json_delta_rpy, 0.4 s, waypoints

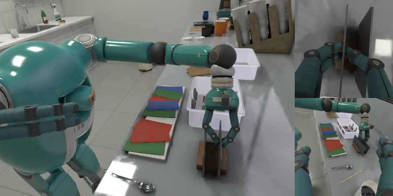R 309 -273 293, 41 87 -29, 91 -34 25, 126, tips 0 -75 146, 12 74 147, -12 74 147. L 624 -45 78, 6 -49 -87, -100 -3 -5, 0, tips 0 8 145, 12 -7 146, -12 -7 146. Base. Camera 575 -499 482, -28 81 -51, 96 29 -8

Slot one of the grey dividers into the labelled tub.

{"right": {"position": {"x": -0.5, "y": -0.3, "z": -0.8}}, "left": {"position": {"x": 0.0, "y": 0.0, "z": 8.0}, "rotation": {"roll": 0.0, "pitch": 0.0, "yaw": 0.5}, "thumb": {"thumb_x": 0.0, "thumb_y": -21.8, "thumb_z": -13.1}, "index": {"index_x": 0.0, "index_y": 17.1, "index_z": -8.1}, "middle": {"middle_x": 0.0, "middle_y": 16.3, "middle_z": -8.3}}, "base": {"forward": -0.4, "left": -0.3, "turn_left": 0.0}}
